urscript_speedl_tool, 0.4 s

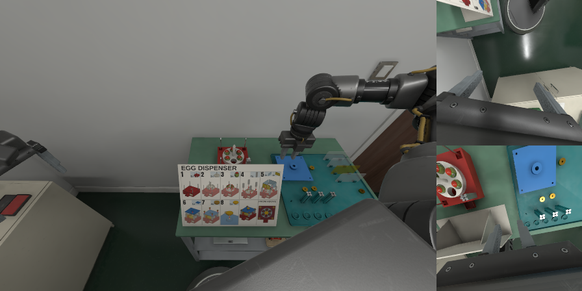R 287 508 419, 0 100 1, 100 0 -1, 34. L -403 315 166, 0 100 0, -39 0 -92, 110. Base. Camera 775, 0 73 69, 100 0 0

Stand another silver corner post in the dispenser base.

speedl(in_tool([-0.087, 0.152, 0.131, 0.00, 0.01, 0.00]), a=5) # right
rq_move(177) # right
speedl(in_tool([0.000, 0.000, 0.000, 0.00, 0.00, 0.00]), a=5) # left
rq_move(0) # left
set_base([0.000, 0.000, 0.000])
